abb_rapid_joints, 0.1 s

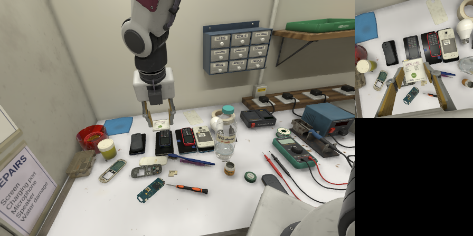R joints 9 17 123 -24 26 57, 480 -126 169, 24 -22 -95, -71 -70 -2, 56. Camera 145 178 457, 55 -64 -54, -79 -61 -8
MoveAbsJ [9.3,16.9,122.5,-23.9,26.5,56.6], vmax, fine, tool0;
g_MoveTo 55.7;

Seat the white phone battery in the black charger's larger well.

MoveAbsJ [19.1,16.4,123.3,-20.3,24.7,44.8], vmax, fine, tool0;
g_MoveTo 42.5;
